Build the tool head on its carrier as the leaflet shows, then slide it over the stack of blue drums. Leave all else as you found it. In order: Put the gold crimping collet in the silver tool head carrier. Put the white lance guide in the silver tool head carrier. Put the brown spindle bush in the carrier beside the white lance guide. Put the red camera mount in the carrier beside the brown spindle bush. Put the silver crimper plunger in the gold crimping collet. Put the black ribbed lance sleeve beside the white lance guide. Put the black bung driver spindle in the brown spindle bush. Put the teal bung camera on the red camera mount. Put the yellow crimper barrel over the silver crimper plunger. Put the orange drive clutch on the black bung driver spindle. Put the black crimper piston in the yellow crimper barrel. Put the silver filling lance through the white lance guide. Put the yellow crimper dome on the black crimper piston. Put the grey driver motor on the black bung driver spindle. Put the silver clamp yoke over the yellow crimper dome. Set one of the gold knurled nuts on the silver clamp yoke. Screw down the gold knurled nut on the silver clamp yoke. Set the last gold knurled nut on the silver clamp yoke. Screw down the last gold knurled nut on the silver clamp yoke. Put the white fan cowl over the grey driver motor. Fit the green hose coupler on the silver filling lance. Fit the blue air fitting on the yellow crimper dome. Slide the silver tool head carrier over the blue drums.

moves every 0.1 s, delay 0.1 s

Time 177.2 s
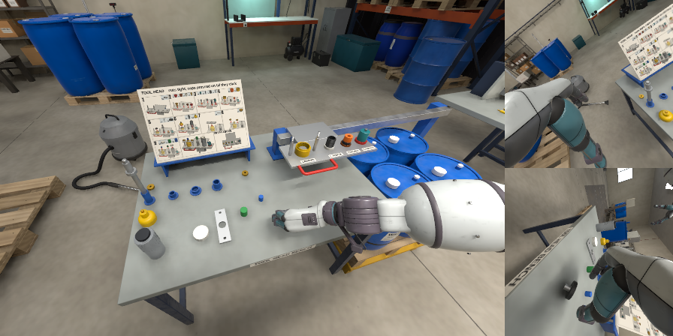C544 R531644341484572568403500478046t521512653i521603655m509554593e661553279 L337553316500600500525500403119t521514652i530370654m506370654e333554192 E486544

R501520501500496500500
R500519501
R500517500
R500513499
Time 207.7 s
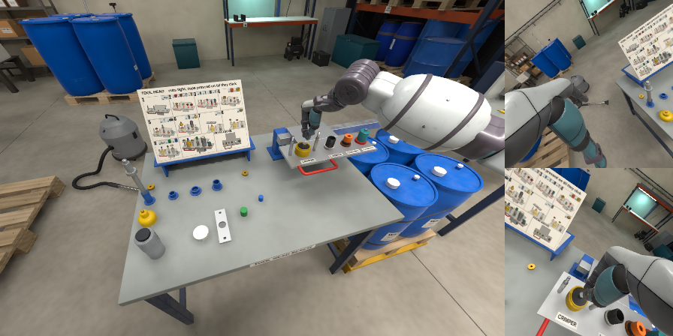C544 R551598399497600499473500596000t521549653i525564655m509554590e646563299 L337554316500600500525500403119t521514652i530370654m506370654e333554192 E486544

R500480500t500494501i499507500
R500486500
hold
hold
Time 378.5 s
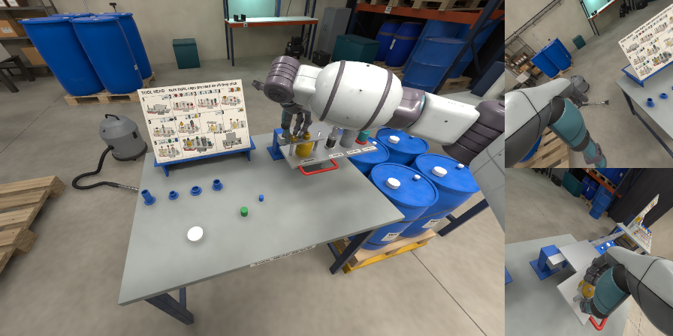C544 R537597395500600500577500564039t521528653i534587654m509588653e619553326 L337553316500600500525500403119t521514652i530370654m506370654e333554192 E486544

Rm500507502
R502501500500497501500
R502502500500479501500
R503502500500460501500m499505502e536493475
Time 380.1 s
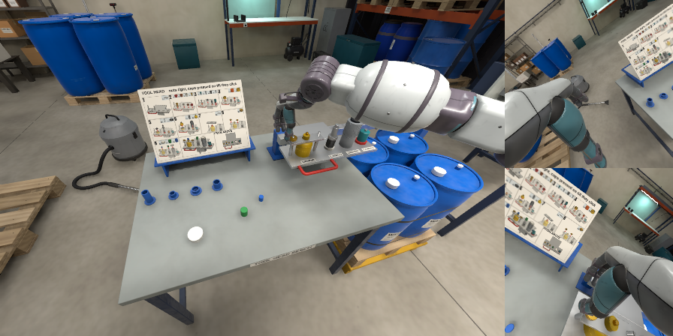C544 R531597405500600500473501596038t523529654i534587654m509587655e634550315 L337554316500600500525500403119t521514652i530370654m506370654e333554192 E486544

R523500513t498502500
R527500498t499500500
R521499484t499498500e520494482
R511500476
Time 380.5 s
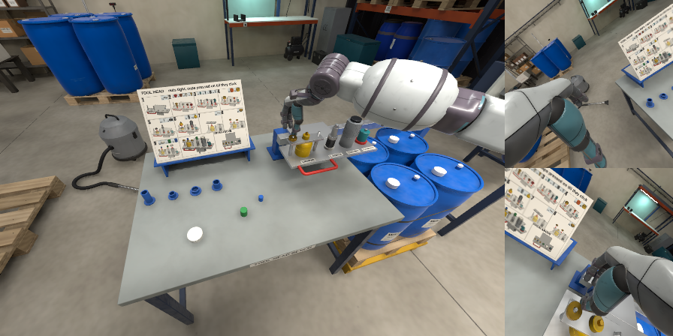C544 R540597406500600500473500596035t521532653i534587654m509587655e639549310 L337553316500600500525500403119t521514652i530370654m506370654e333554191 E486544

R498500475t501495500
R487501478
R486500486t504496500
Rt504500500
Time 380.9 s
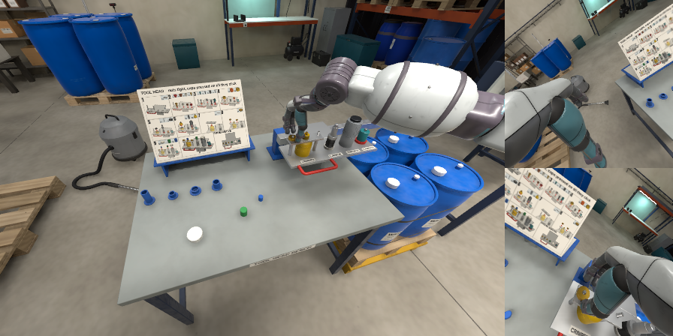C544 R538597397500600500472499596040t520527653i534587654m509587655e642548307 L337553316500600500525500403119t521514652i530370654m506370654e333554192 E486544

hold
hold
Rt501502500
hold
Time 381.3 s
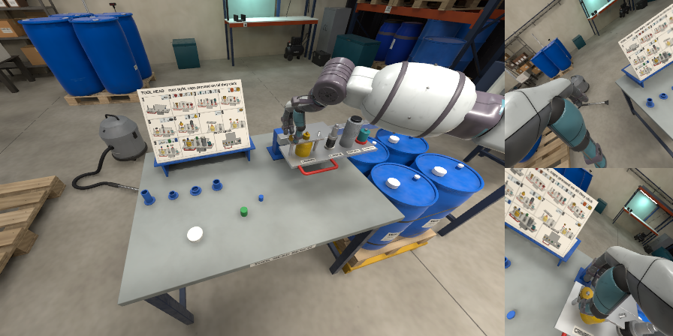C544 R537597397500600500473500596041t522526653i534587654m509587655e641549308 L337553316500600500525500403119t521514652i530370654m506370654e333554192 E486544

Rt500503500
R501500497
R502500494500499500500t499503500
R502500494500487500500e508493492
R501500497500472500500t499500500e509492491
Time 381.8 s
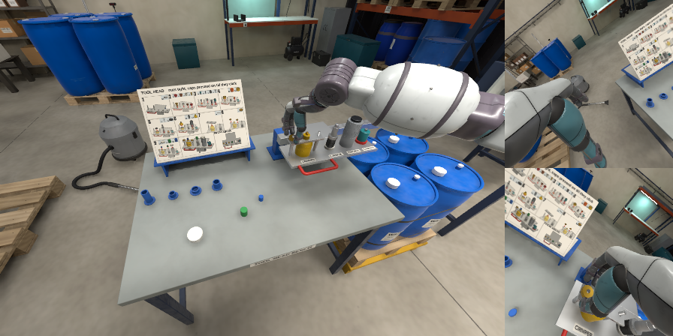C544 R538597395500600500465500594037t522530653i534587654m509587655e643548306 L337553316500600500524500403119t521514652i530370654m506370654e333554192 E486544

R501499500500465501500
R501500501500464501500
R500500502500464501500
R500499502500468501500
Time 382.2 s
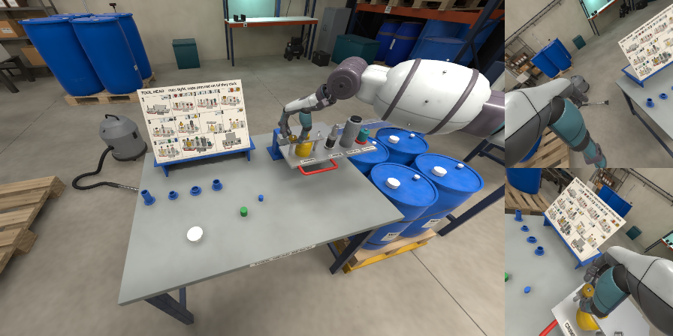C544 R538597395501600500423500564038t522529653i534587654m509587655e644547305 L337553316500600500525500403119t521514652i530370654m506370654e333554192 E486544

R500499501500482501500
R500500500499494501500
R500500500
hold
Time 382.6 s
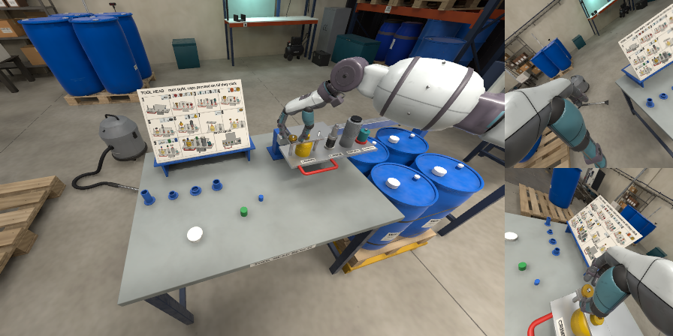C544 R538597395500600500413500550038t522529653i534587654m509587655e643548306 L337553316500600500525500403119t521514652i530370654m506370654e333554192 E486544

Rt500502500i500499500m500497500
Rt500505500i500496500m500495500
Rm500495500
Rt499504500i500496500m500495500
Rt499504500i500496500m500495500
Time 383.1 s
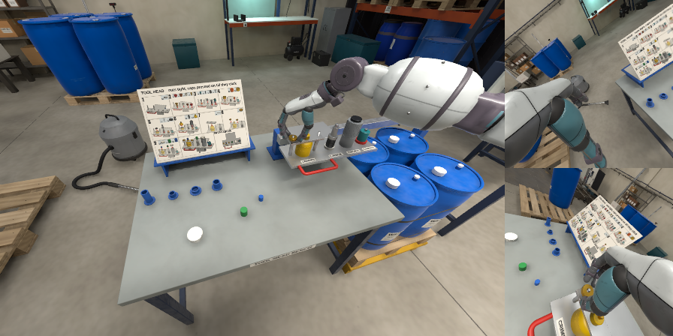C544 R538597395500600500413500550030t522533653i534584654m509583655e643548306 L337553316500600500525500403119t521514652i530370654m506370654e333554192 E486544

Rt500501500i500496500m500495500
Rt500499500i500496500m500495500
Ri500496501m500499500
Ri500496500m500500499
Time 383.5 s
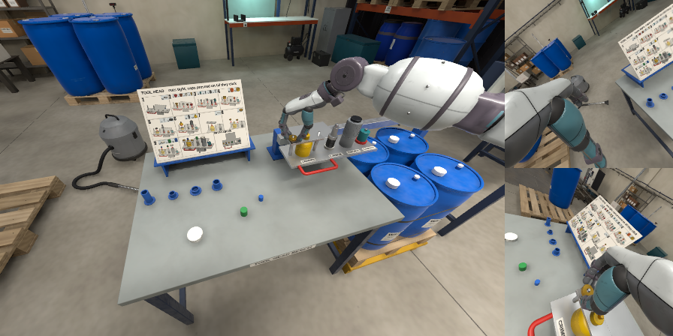C544 R538597395500600500414500550025t521533653i534578655m509578655e643548306 L337553316500600500525500403119t521514652i530370654m506370654e333554192 E486544

Ri500494500
Rt500503499i499498499m500498499
Rt501513497i498493498m500493498
Rt502523494i498489496m500489496
hold
Re501496499
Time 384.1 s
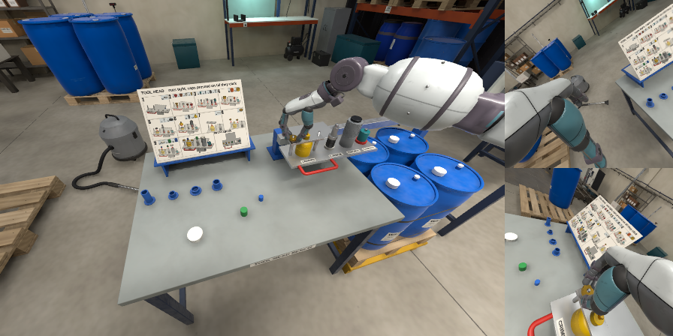C544 R538597395500600500413500550020t521536653i534575655m509577654e643548306 L337553316500600500525500403119t521514652i530370654m506370654e333554192 E486544

R500500500500511500500m499490496
R500500500500525500500
R500500499500533499500t502522493i497489496
R500501499500536499500t503524492i497487495m499488495e500512499
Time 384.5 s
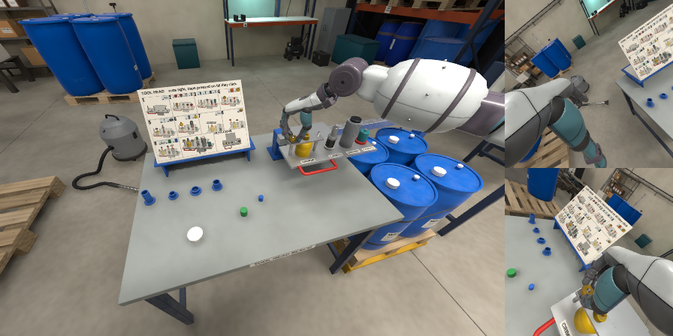C544 R538598395500600499428500569020t521536653i534575655m509577654e644547305 L337554316500600500525500403119t521514652i530370654m506370654e333554192 E486544

R500501500500538500500t503527491i497485495m499486494e494526503
R500501500500541500500t503528490e486534509
R500501500500546499500
R500501500500544498500i497484494
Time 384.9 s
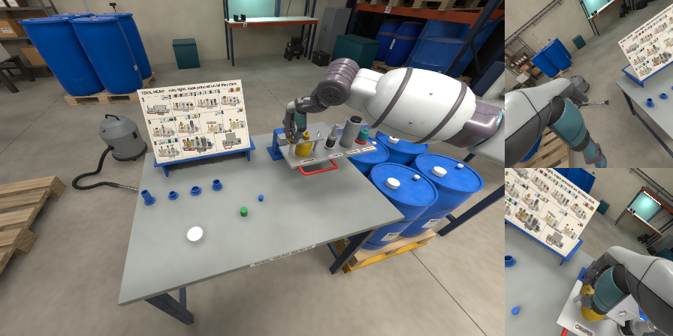C544 R538597395498600499487501599019t521537653i534576655m509577654e640558308 L337553316500600500525500403119t521514652i530370654m506370654e333554192 E486544

R500500500501527498500
hold
Ri498485495
Rt502521494i498488496m500490496
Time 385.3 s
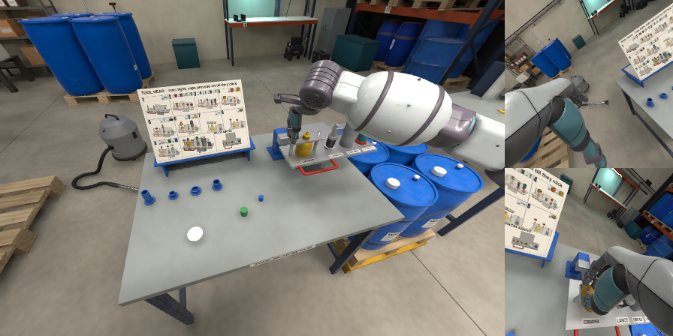C544 R538597395499600501511500599019t521537653i534575655m509576654e636559311 L337554316500600500525500403119t521514652i530370654m506370654e333554192 E486544

R500501500499506499500t503523493i498487496m500488495
R500501500499525499500t503526491i497486495m499487494
R500501500499542499500t503528490i497485494m499486494
R500501500500547499500e460509529
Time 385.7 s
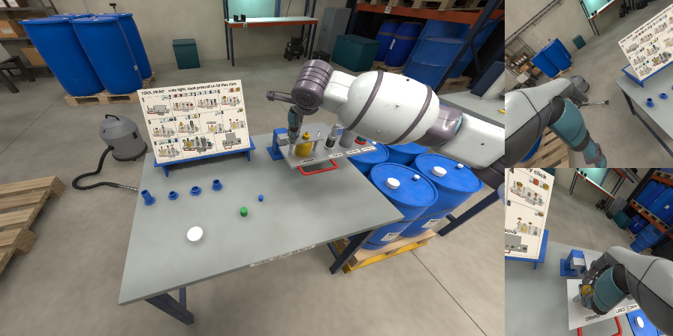C544 R538597395499600500543501590019t521537653i534575655m509576654e628562318 L337554316500600500525500403119t521514652i530370654m506370654e333554192 E486544

R500501500499544499500e464492528
R500501500499529498500i497486495e476485520
R501500499499512498500
R501500499
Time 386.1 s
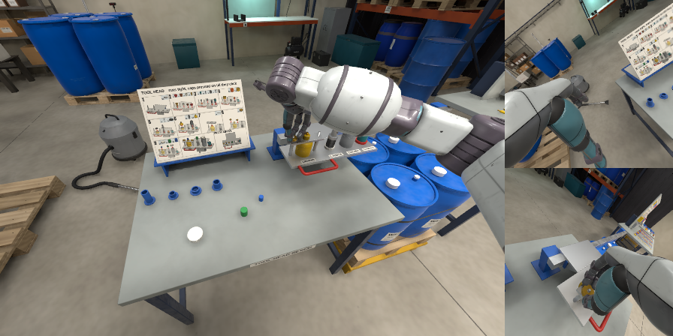C544 R538597395499600500577500564019t518537652i534575654m509577654e618559325 L337554316500600500525500403119t521514652i530370654m506370654e333553192 E486544

hold
Rt506523493i498489496m499488495
Rt502509498i499496499m500495498
Rt500499500i500501500m500501500
R501501499500500500500
Ri500501500
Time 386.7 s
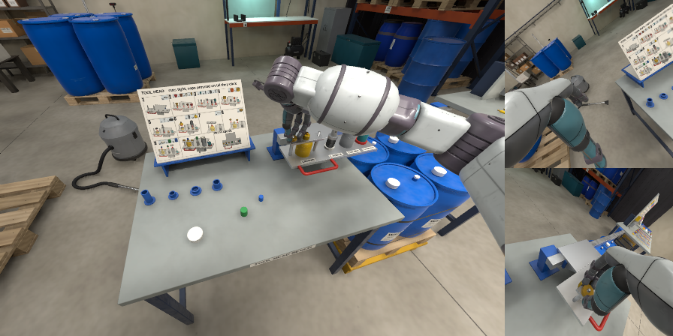C544 R538597395500600500577500564022t518535653i535576654m509578654e618559326 L337554316500600500525500403119t521514652i530370654m506370654e333553192 E486544

Rt500500499m500501500
Rt500498500i499502500m500503500
Rt501494500i499508500m500508500
Rt502493501i499512500m500511500
Rt503496501m500511501
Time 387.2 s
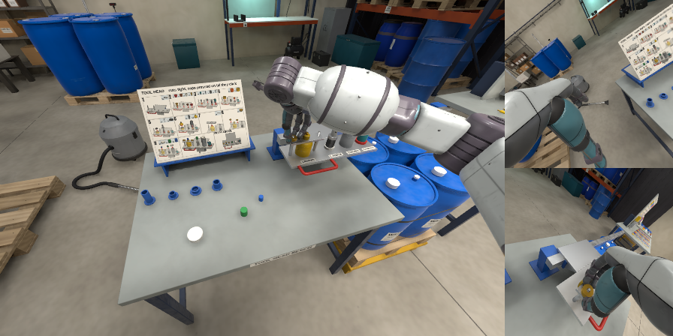C544 R538597395500600500577500564031t518531653i534582655m509581653e618559326 L337554316500600500525500403119t521514652i530370654m506370654e333554192 E486544

Ri500503500m499510501
Rt501501500m499509501
Rm499508501
hold
R503501501500498500500m499507502
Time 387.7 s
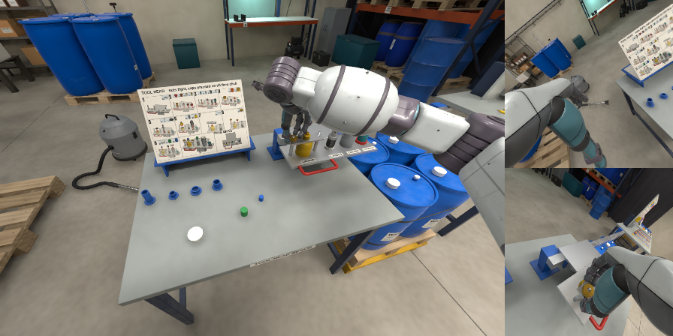C544 R537597395500600500577500564039t521528653i534588655m509587653e618559326 L337554316500600500525500403119t521514652i530370654m506370654e333553192 E486544

R503501501500481501500e521482489
R503501500500462501500
R503500499500451501500m500504502
R502500498500448502500m501497500
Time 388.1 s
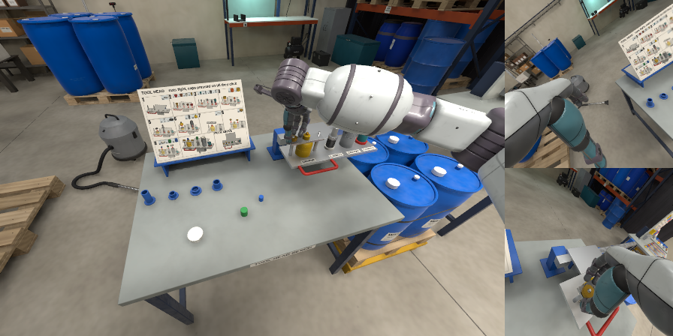C544 R538597395501600500556499583041t521529653i534587655m508593655e626554321 L337554316500600500525500403119t521514652i530370654m506370654e334553191 E486544

R500499499500449502500m501495500
R499499500500452502500m501495499
R498499503501466503500
R498499507501485503500
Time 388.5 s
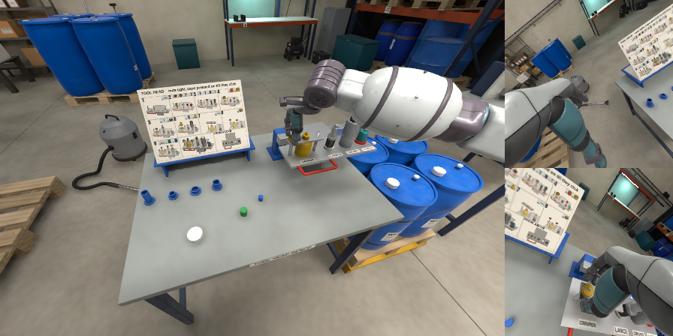C544 R538598395502600499486501599039t521529653i534587655m509589655e639553309 L337554316500600500524500403119t521514652i530370654m506370654e333553192 E486544

R491500508e494499506
R481500508e487499513
R479499513t501502500
R484500522t502505500
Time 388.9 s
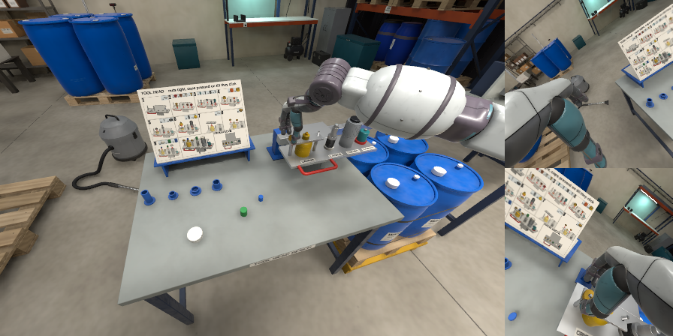C544 R534598398500600500473500596043t520525654i534587655m510588655e638553310 L337553316500600500525500403119t521514652i530370654m506370654e333554192 E486544

R497501526t500506499
R512500526t499506499
R522500514t498503499
R527500499t499500500
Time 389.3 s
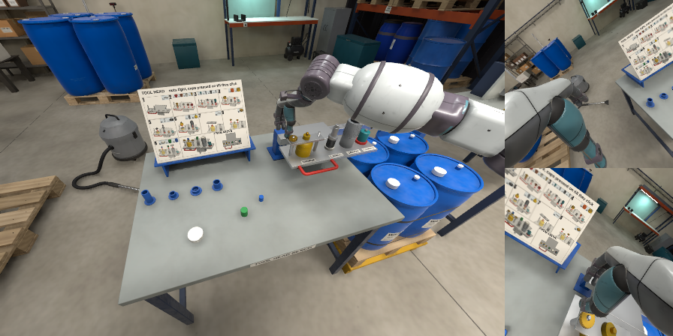C544 R532598407500600499473500596037t522530653i534587655m510588655e634554315 L337554316500600500525500403119t521514652i530370654m506370654e333553191 E486544

R522499485t500498500
R512499477t500496501
R499500475t501494501e511495490
R487501478t502494501
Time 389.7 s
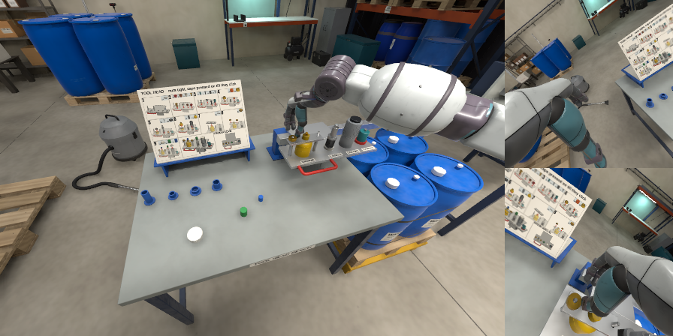C544 R541597403500600500473500596035t520533652i534587655m510588655e640553308 L337554316500600500524500403119t521514652i530370654m506370654e333554191 E486544

R478500487t504496501
R473499499
R478500512t503502500
R485501521t502504500
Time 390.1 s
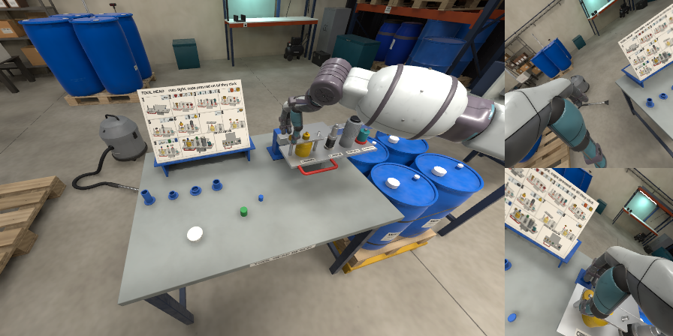C544 R532597398500600500473500596043t522524654i534587655m510588655e637553312 L337553316500600500525500403119t521514652i530370654m506370654e333554192 E486544

R498501525t500505499
R511500524
R521499513t498503499
R527499499t498500500e517494485
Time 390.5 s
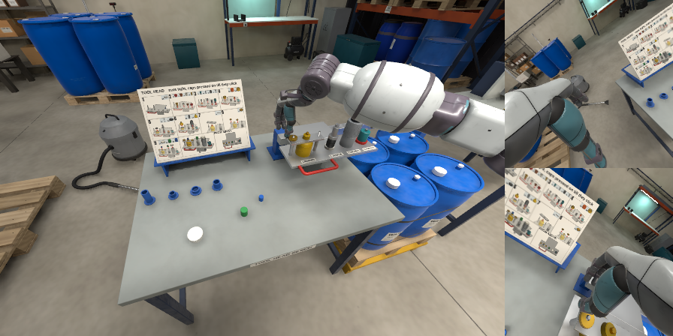C544 R533597408500600500473500596038t523529653i534587655m510588655e635554314 L337553316500600500525500403119t521514652i530370654m506370654e333553191 E486544

R522500486e520493482
R513500477t498496501
R500502474t499495501
R488501477t501493501
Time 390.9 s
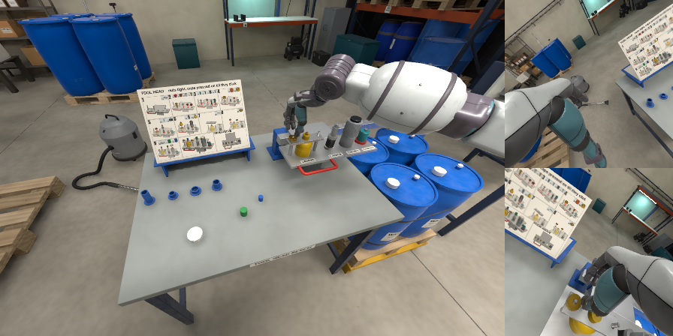C544 R541597402500600500473500596035t519533653i534587655m510588655e641552307 L337553316500600500524500403119t521514652i530370654m506370654e333553192 E486544

R486500484t504495501
R491499493
R497500499t503500500
Rt501502500
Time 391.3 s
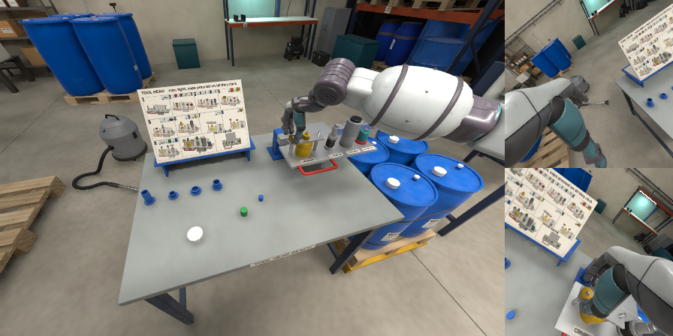C544 R537597397500600500473500596042t521525654i534587655m510588655e641552308 L337554316500600500525500403119t521514652i530370654m506370654e333553192 E486544

Rt500503499
Rt500504499
hold
R501500498t499504500
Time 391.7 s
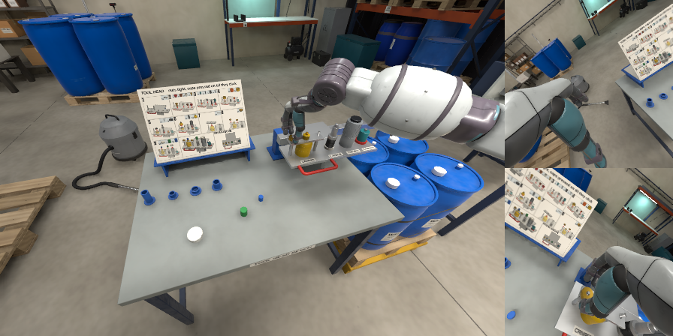C544 R537597397500600500473500596041t522527653i534587655m510588655e641552308 L337553316500600500525500403119t521514652i530370654m506370654e333553192 E486544

R503500494
R503500494500489500500e507493493
R501500497500473500500t500501500e508491492
R500499500500464500500t500499500
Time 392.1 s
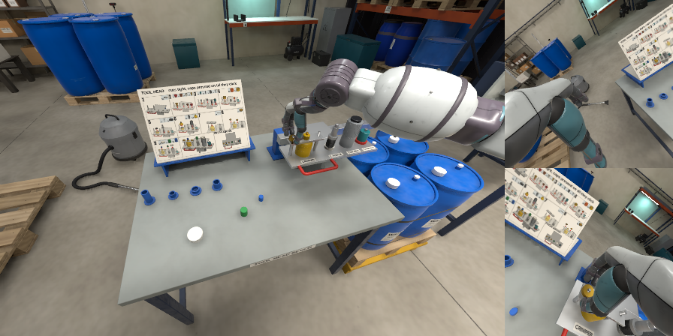C544 R538598395500600500467500594037t521530653i534587655m510588655e643551306 L337554316500600500524500403119t521514652i530370654m506370654e333554192 E486544

R501500501500462501500
R500500501500463501500
R500500501500468501500t500499500
R499500501499481501500
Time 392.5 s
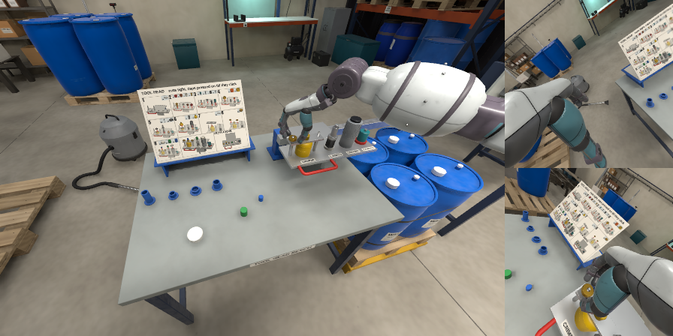C544 R538598395501600501423500564038t521530653i534587655m510588655e644551305 L337554316500600500525500403119t521514652i530370654m506370654e333554192 E486544

hold
R500499500
R500499499500500501500
Re501496500
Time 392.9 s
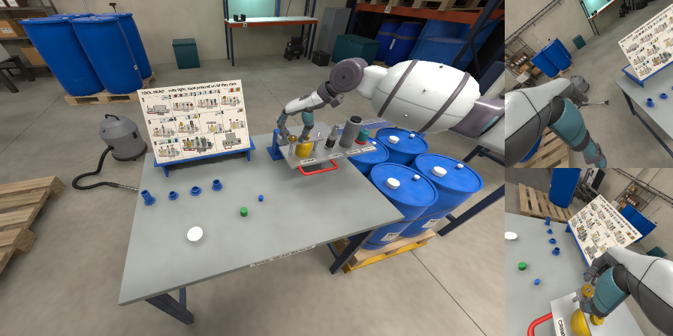C544 R538598395500600500414500550038t521529653i534587655m510588655e643552306 L337554316500600500525500403119t521514652i530370654m506370654e333554192 E486544

hold
hold
hold
Rt500503500i500498500m500497500
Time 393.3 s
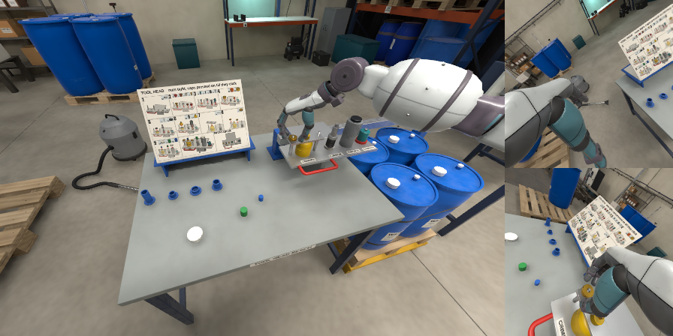C544 R538597395499600500414500550038t521529653i534587655m510588655e643550306 L337553316500600500525500403119t521514652i530370654m506370654e333553192 E486544

Rt500505500i500495500m500495500
Rt500505500m500495500
Rt500505500i500495500m500495500
Rt500504500i500495500m500495500
Rt500499500i500495500m500495500
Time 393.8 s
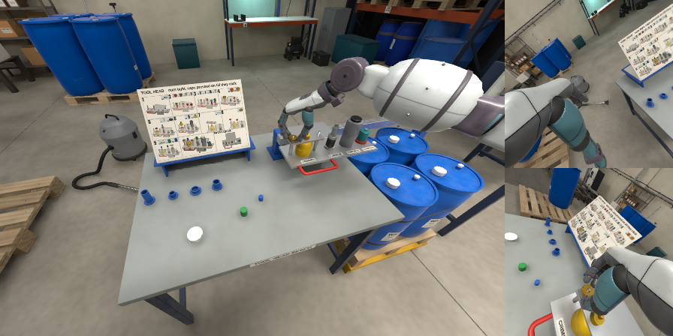C544 R538597395499600500414500550028t521534653i534582655m510582655e643550306 L337553316500600500525500403119t521514652i530370654m506370654e333553192 E486544

Ri500495500m500495500
Ri500495500m499500500
Rt501510498i499497499m499496498
Rt502521495i498493497m499491496
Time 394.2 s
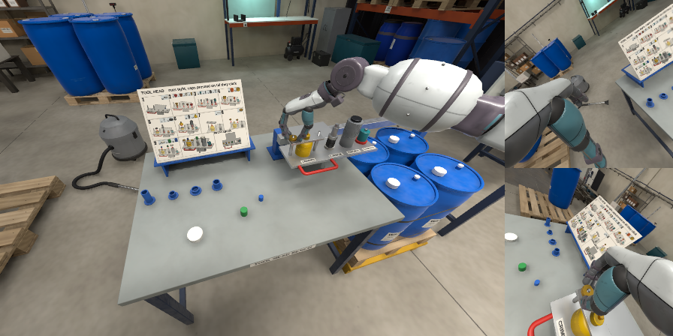C544 R538597395499600500414499550024t521533653i534577655m509578655e643550306 L337553316500600500525500403119t521514652i530370654m506370654e333553192 E486544

Rt502523494i498491497m500490496
Ri499490497m500490496
Ri499489497
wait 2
R500500500500515499500t501522493i498489496m499489496
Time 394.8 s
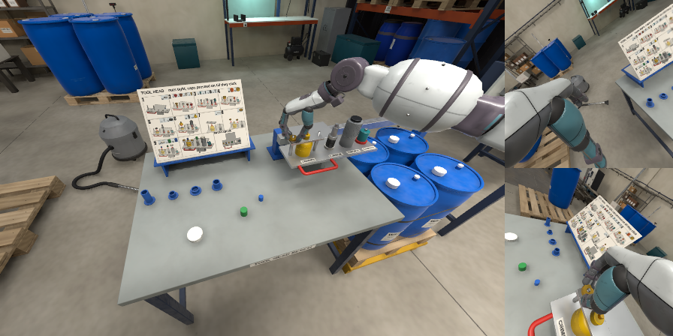C544 R538597395499600500414500550020t522537653i534576655m509577654e643550306 L337553316500600500525500403119t521514652i530370654m506370654e333553192 E486544

R500501500500530499500t502525492i497488496m499488496
R500500500500537500500t502522493i498490496m499490496e503504496
R500501500500539500500t505521494i498491497e497520500
R500501501500540500500t508524492i498490496m499486494e488533506
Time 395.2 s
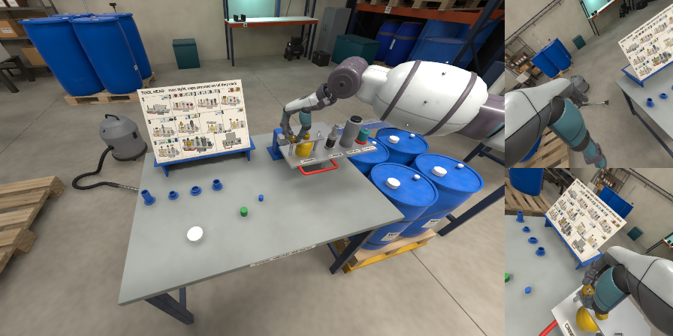C544 R538597395500600500437500577019t517537653i534575654m509578655e644550305 L337553316500600500525500403119t521514652i530370654m506370654e333554192 E486544

R501501501500544499500t510527491i497489496m499484493e480535513
R500501500500549499500t512529490i497487495
R500501500500537499500
R498500500500516498500t514528491i497484495m499489495
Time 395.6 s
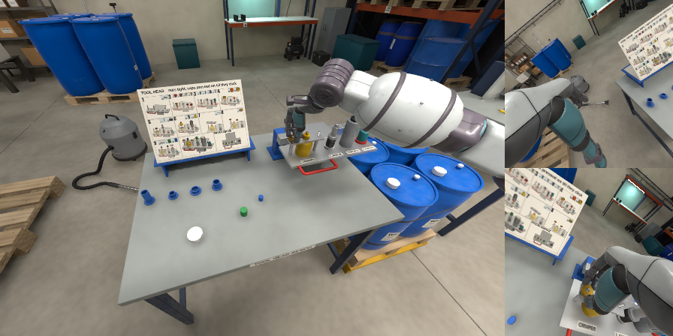C544 R538597395499600500496500600017t514539652i535577654m509575653e637563309 L337553316500600500525500403119t521514652i530370654m506370654e333553192 E486544

R498500500500504498500t516527491
hold
R498501500500501499500t517528490i496484494
R498501500499515499500
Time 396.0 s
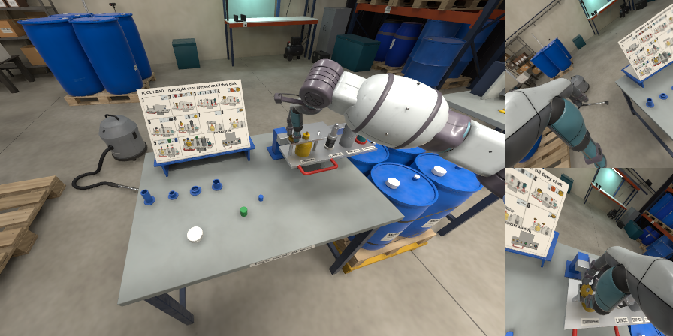C544 R538597395499600500511500599016t513539652i535576654m508574653e635564311 L337553316500600500525500403119t521514652i530370654m506370654e333553192 E486544

R498501500499535500500t519528491m500490496
R497501500499533500500
R496503501500516499500t509526491i496486495
R496507501t505518493
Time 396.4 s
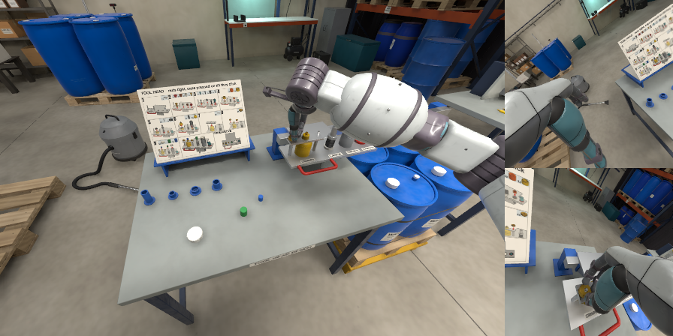C544 R539595395499600501544500590005t520547650i534573653m508570652e627567317 L337553316500600500525500403119t521514652i530370654m506370654e333554192 E486544

R497507501499500499500
Rt505519493m500493496
R497505502t504513495i499496498m501497497
R497502502t503495500i500509501m501510500
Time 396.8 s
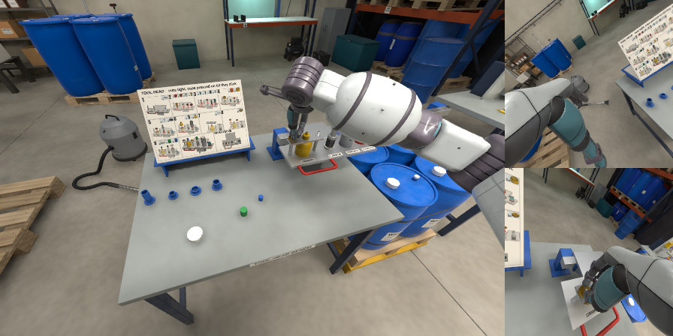C544 R538595395500600501548499588004t519547650i533572653m508571652e625567319 L337553316500600500525500403119t521514652i530370654m506370654e333554192 E486544

R497500501t502477503i501518502m501522502
Rt502473503m501519502
Rt501473502i500516501m500515501
Rt500489500
